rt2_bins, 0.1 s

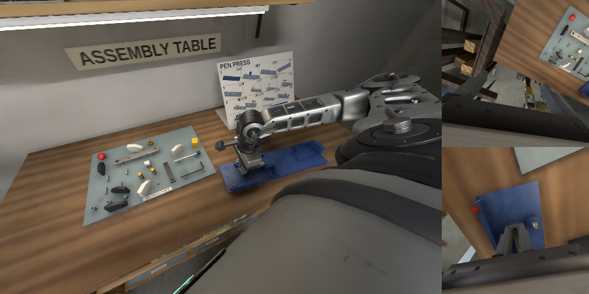R 292 -300 889, 0 0 -100, 94 -35 0, 14. L 437 362 1250, 0 0 -100, 0 -100 0, 110. Base. Head -38 48. Camera 102 -49 1345, 53 -41 -74, -62 -79 0

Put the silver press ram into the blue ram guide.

0 125 121 128 128 128 128 254 128 128 128 128 128 128 0 128 128 128 128 128
